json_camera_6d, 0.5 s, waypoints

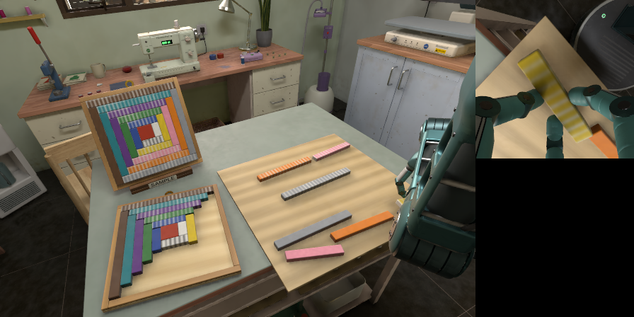R 485 103 700, 7 79 60, -75 44 -49, 28, tips 0 -21 152, 22 13 152, -17 10 151. Base. Camera 583, -7 -80 -60
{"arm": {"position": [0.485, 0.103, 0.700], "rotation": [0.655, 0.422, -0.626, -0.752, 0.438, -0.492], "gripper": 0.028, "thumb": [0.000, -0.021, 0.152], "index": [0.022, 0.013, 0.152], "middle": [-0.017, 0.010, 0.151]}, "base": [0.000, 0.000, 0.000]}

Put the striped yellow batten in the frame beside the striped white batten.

{"arm": {"position": [0.305, 0.080, 0.721], "rotation": [0.666, 0.416, -0.619, -0.743, 0.443, -0.502], "gripper": 0.014, "thumb": [0.000, -0.017, 0.150], "index": [0.015, 0.009, 0.150], "middle": [-0.014, 0.008, 0.150]}, "base": [0.000, 0.000, 0.000]}
